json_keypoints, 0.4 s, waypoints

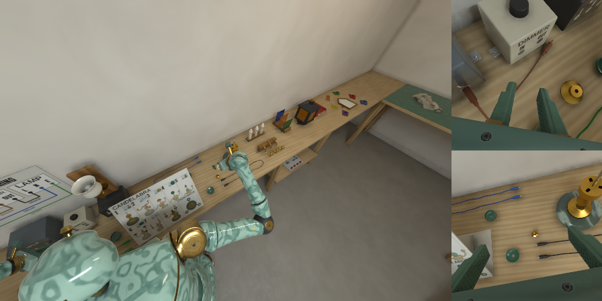R 336 -555 306, 64 1 -77, 1 -100 -1, 110. L 494 377 116, 39 -44 -81, -76 -66 0, 30. Base. Camera -97 -286 1048, 52 -35 -78, -56 -83 -1
{"right": {"points": [260.1, -556.3, 398.6, 336.1, -490.3, 306.4, 336.8, -620.3, 305.7]}, "left": {"points": [447.9, 429.5, 213.6, 475.4, 360.1, 116.4, 513.3, 393.0, 116.6]}, "base": [0.0, 0.0, 0.000]}

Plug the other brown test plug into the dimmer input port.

{"right": {"points": [260.3, -556.3, 398.5, 336.3, -490.3, 306.4, 337.0, -620.3, 305.6]}, "left": {"points": [461.9, 410.3, 187.9, 482.4, 338.4, 90.7, 523.4, 367.4, 90.9]}, "base": [0.2, 0.0, -0.001]}
